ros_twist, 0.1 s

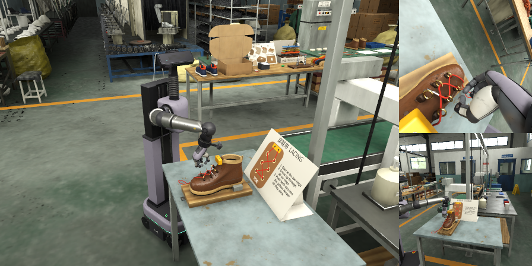R 572 -286 169, 6 41 -91, -39 -83 -40, 1, tips 15 29 90, 15 49 91, 5 37 62, -8 34 55. Base. Camera 1419 -1215 968, -62 65 -44, 73 68 -1

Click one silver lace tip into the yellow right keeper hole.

twist: {linear: {x: 0.028, y: 0.024, z: -0.019}, angular: {x: 0.00, y: 0.00, z: 0.00}}
gripper: {position: 0.000}
thumb: {thumb_x: -0.008, thumb_y: -0.062, thumb_z: 0.044}
index: {index_x: -0.015, index_y: 0.089, index_z: 0.048}
middle: {middle_x: 0.000, middle_y: -0.001, middle_z: 0.034}
ring: {ring_x: -0.010, ring_y: 0.000, ring_z: 0.024}
cmd_vel: {linear: {x: 0.000, y: 0.000}, angular: {z: 0.00}}
